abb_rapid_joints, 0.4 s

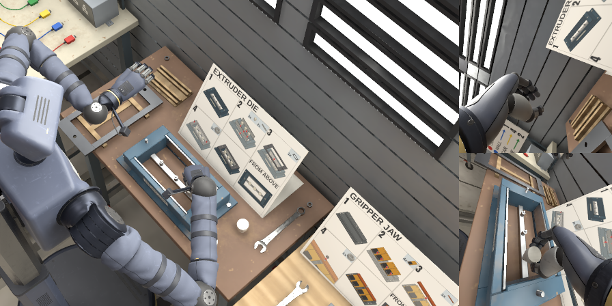R joints 26 47 -47 116 58 -59 -13, 430 -111 918, 0 0 -100, 47 88 0, 27, tips 6 25 123, 26 67 126, 7 68 125, -10 43 56, -22 41 51. L joints 60 53 -101 129 -34 -92 75, 521 235 1051, 71 41 -58, -69 26 -67, 20, tips 15 -29 124, 21 -64 125, 4 -64 125, -12 -65 121, -28 -66 109. Torso joints 801. Base. Camera -118 -780 2677, 36 34 -87, 76 -65 6
T_ROB_R: MoveAbsJ [25.6,46.6,-47.4,115.5,58.3,-58.6,-12.9], vmax, fine, tool0;
T_ROB_R: g_MoveTo 27.2;
T_ROB_R: Set_thumb [5.7,25.3,122.9];
T_ROB_R: Set_index [26.1,67.1,125.5];
T_ROB_R: Set_middle [6.8,68.0,125.0];
T_ROB_R: Set_ring [-10.1,43.0,55.8];
T_ROB_R: Set_little [-21.9,41.5,51.1];
T_ROB_L: MoveAbsJ [59.9,52.7,-101.2,128.9,-33.7,-91.6,75.5], vmax, fine, tool0;
T_ROB_L: g_MoveTo 20.1;
T_ROB_L: Set_thumb [15.0,-29.1,124.3];
T_ROB_L: Set_index [20.8,-64.3,125.3];
T_ROB_L: Set_middle [3.8,-64.2,125.0];
T_ROB_L: Set_ring [-12.3,-64.9,121.3];
T_ROB_L: Set_little [-28.1,-66.4,109.4];
Set_torso [800.6];
Set_base [0.0,0.0,0.0];

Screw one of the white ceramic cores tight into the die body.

T_ROB_R: MoveAbsJ [28.7,46.5,-48.9,112.5,67.9,-60.6,-26.9], vmax, fine, tool0;
T_ROB_R: g_MoveTo 13.2;
T_ROB_R: Set_thumb [25.7,50.3,115.0];
T_ROB_R: Set_index [21.2,52.6,120.8];
T_ROB_R: Set_middle [5.7,55.6,121.0];
T_ROB_R: Set_ring [-10.1,43.6,55.6];
T_ROB_R: Set_little [-21.5,41.5,51.2];
T_ROB_L: MoveAbsJ [59.9,52.8,-101.3,129.2,-33.9,-91.9,75.4], vmax, fine, tool0;
T_ROB_L: g_MoveTo 19.8;
T_ROB_L: Set_thumb [15.1,-29.1,124.3];
T_ROB_L: Set_ring [-12.4,-64.5,121.4];
T_ROB_L: Set_little [-28.0,-66.5,109.4];
Set_base [0.0,-0.1,0.0];
